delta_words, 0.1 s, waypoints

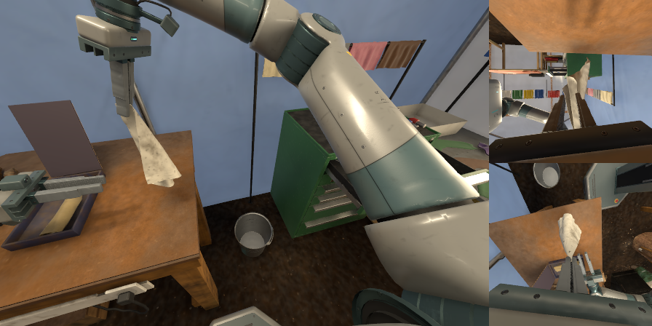R -279 174 377, -35 94 -7, -9 -11 -99, 2. L -395 350 300, 91 19 38, -40 13 91, 26. Base. Head -15 42. Camera 592, 0 67 74, 100 0 0

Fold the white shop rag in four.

R right 0 tipaway 0 close 2 L right 54 up 4 away 1 tipnear 1 ccw 2 tipright 1 B500499500 E505500
